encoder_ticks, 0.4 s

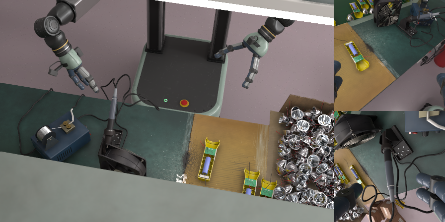R joints 17 99 247 34 -95 114, 731 -233 234, 20 52 -83, -53 -65 -54, 74, tips 0 -46 145, 12 45 147, -12 45 146. L joints 26 100 40 47 -84 26, 583 232 261, 52 -56 -65, -67 -73 9, 126, tips 0 75 145, 12 -74 147, -12 -74 147. Torso joints 579. Camera 1674 166 1501, -57 -8 -81, -18 98 3
2239,3169,247,2433,973,3342,74,0,-46,145,12,45,147,-12,45,146,2344,3189,40,2583,1090,2342,126,0,75,145,12,-74,147,-12,-74,147,579

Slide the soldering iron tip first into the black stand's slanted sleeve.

done
